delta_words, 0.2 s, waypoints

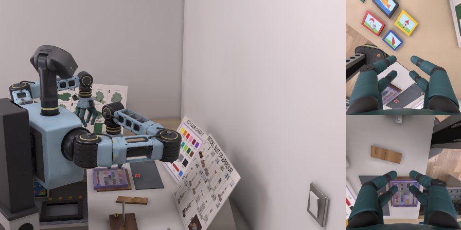R -217 777 1744, 0 100 0, -98 0 -19, 24, tips 19 -20 131, 19 20 131, -19 20 131, -19 -20 131. L -408 766 2208, 0 100 0, 63 0 78, 27, tips 19 22 131, 19 -22 131, -19 -21 131, -19 21 131. Base. Camera 931, 1 31 95, 100 -2 0

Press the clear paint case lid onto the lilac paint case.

done
